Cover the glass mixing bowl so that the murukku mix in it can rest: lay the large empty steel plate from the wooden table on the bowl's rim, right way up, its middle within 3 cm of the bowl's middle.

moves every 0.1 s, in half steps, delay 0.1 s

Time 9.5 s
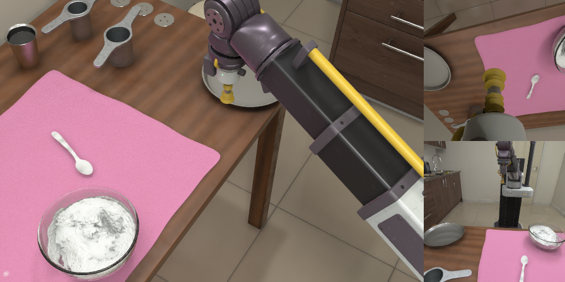C551 R512687422500600500447500415040e528647405

hold
R502502509
R503508521
R508518544
R511528568
R516538589
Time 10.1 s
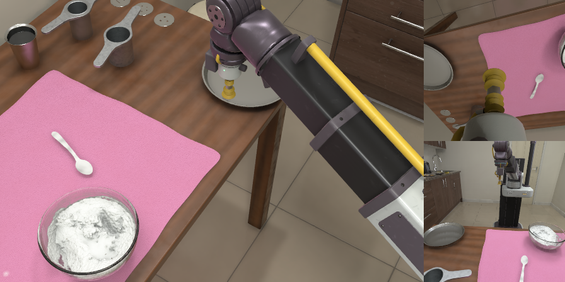C551 R513689428500600500447500415040e529648409

R519542599
R519544599
R518544600
R518546600
R519548599
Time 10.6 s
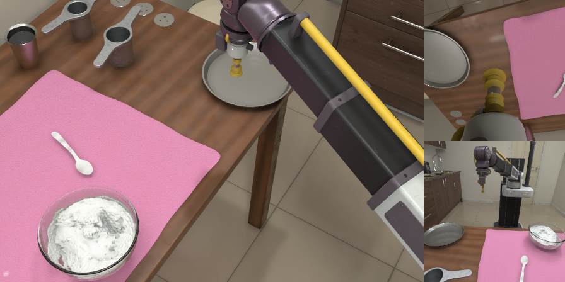C551 R518700453500600500447500415040e532657431

R519550596
R517550596
R517554596
R517556593
R517560590
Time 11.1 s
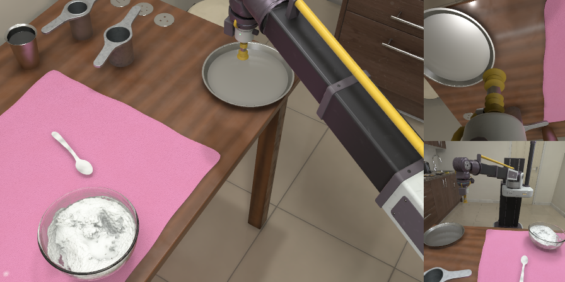C551 R523714478500600500447500415040e535668455

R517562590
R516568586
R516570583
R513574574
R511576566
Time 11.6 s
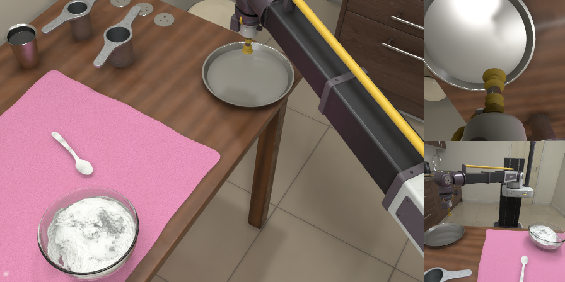C551 R527731500500600500447500415040e538682476

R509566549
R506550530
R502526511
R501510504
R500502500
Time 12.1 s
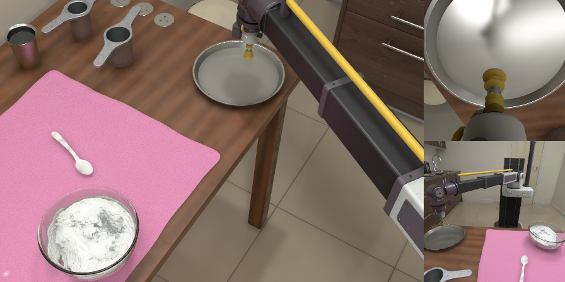C551 R528744509500600500447500415040e539695487

hold
hold
R487506501
R470518503500500500460
R450542505
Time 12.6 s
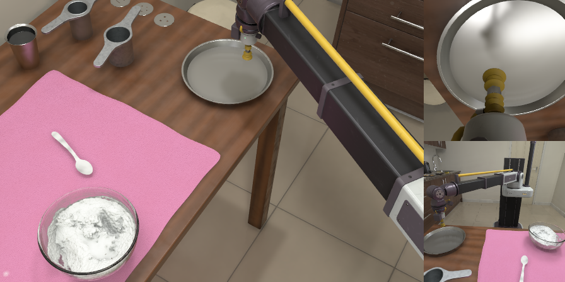C551 R527745509500600500447500415040e538696487

R442562507
R454568506
R476562503
R492542500
R499528499
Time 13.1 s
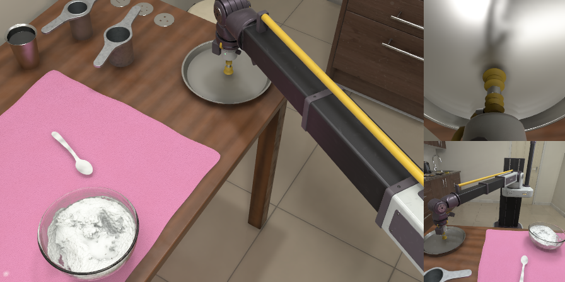C551 R517759511500600500447500415040e528708488

R500514500
R500508500
R500502500
R500494500
R500482500
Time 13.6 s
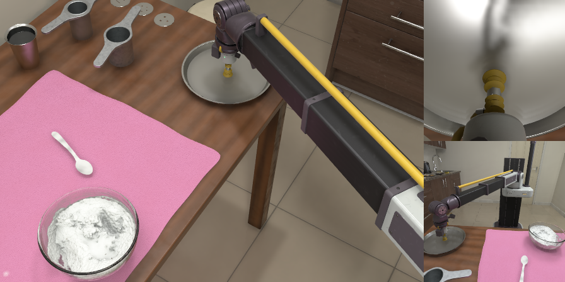C551 R517761511500600500447500415000e528711488

R500464500
R499440496
R496424493
R494418487
R492424483
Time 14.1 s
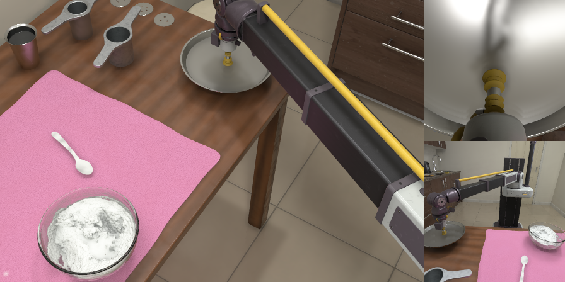C551 R516748510500600500447500415000e528701488

R491446481
R492468485
R495486494
R497494497
hold
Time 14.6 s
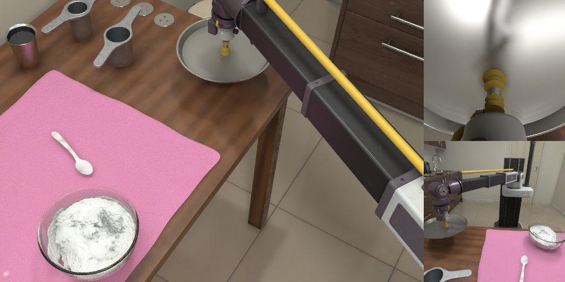C551 R514738506500600500447500415000e526690484

hold
hold
R495494491
R490490480
R479484459
R469482442
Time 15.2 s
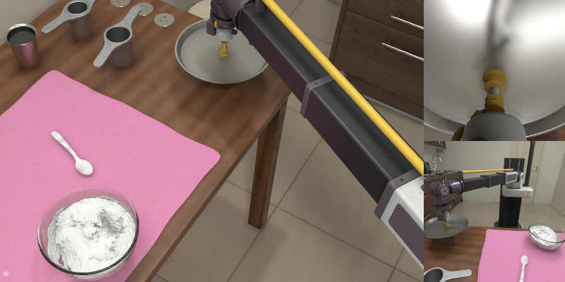C551 R513737504500600500447500415000e525690482

R457478423
R451476410
R445476404
R444478402
R445482401
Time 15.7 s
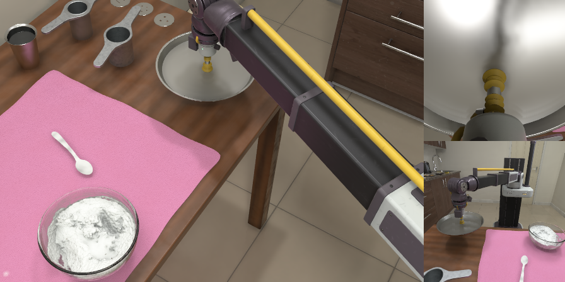C551 R502732485500600500447500415000e516685464

R445486401
R445490401
R444492400
R444496400
R445498401
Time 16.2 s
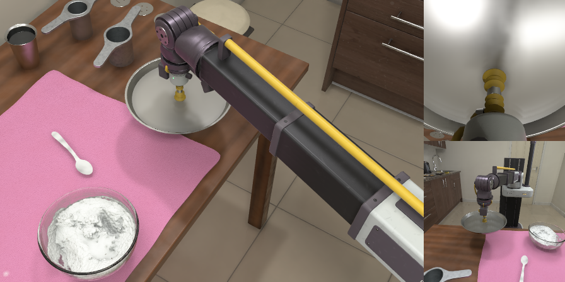C551 R488729459500600500447500415000e504682440

R445500401
R445500401
R444502400
R444502400
R445500401
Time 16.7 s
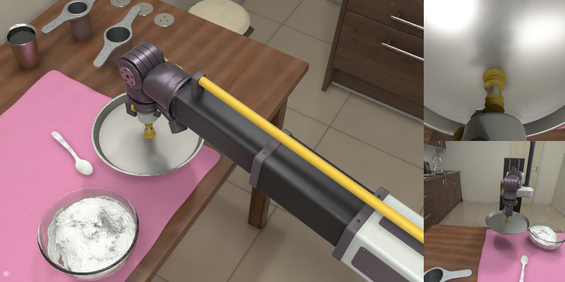C551 R473729434500600500447500415000e492683417

R444500402
R444500400
R444502400
R445504401
R447510405
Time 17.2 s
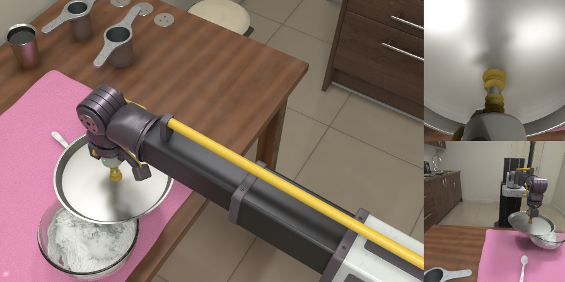C551 R459730408500600500447500415000e480683395

R454524420
R465534437
R481536464
R491532484
R500526497
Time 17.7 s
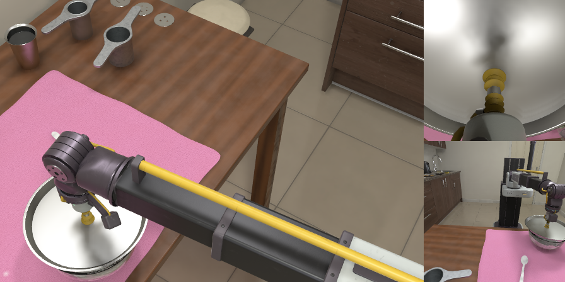C551 R448736390500600500447500415000e471689379

R500518500
hold
R500504500
hold
hold
R500504500500500500530
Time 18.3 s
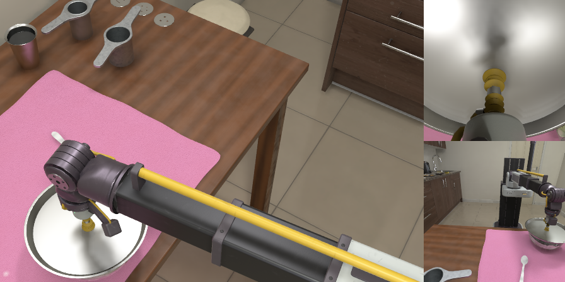C551 R448740389500600500447500415000e471692378

hold
hold
hold
hold
hold
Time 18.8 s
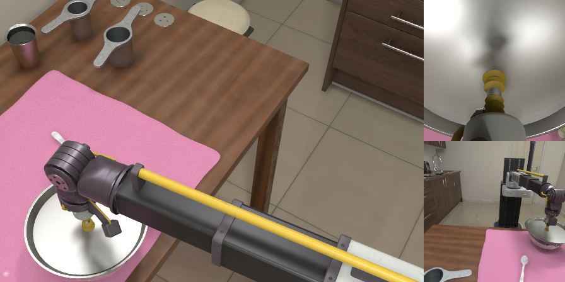C551 R448741389500600500447500415040e471693378

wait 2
R500500500
R500496500
R500482500
R501464499
R507438496
R516414494
R527404489
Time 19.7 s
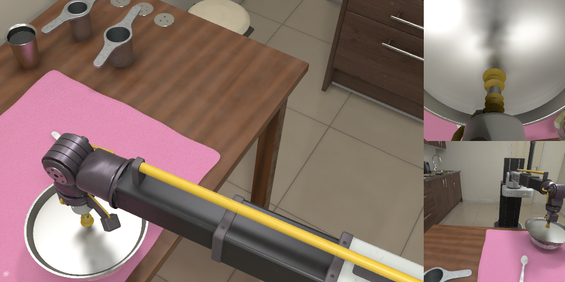C551 R448734389500600500447500415040e471686378

R541406482
R542428481
R533452483
R520474490
hold
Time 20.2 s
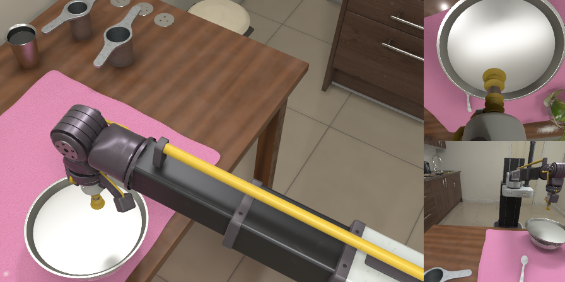C551 R457713385500600500447500415040e479669374

hold
R499500501
hold
hold
hold
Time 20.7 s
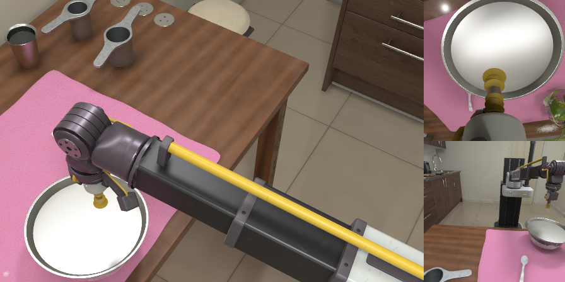C551 R458712384500600500447500415040e480668374

hold
hold
hold
hold
hold
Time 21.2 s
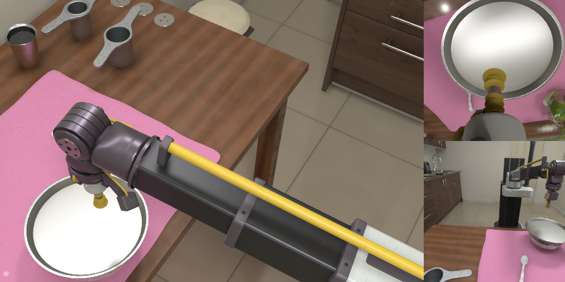C551 R458712384500600500447500415040e480668374

done
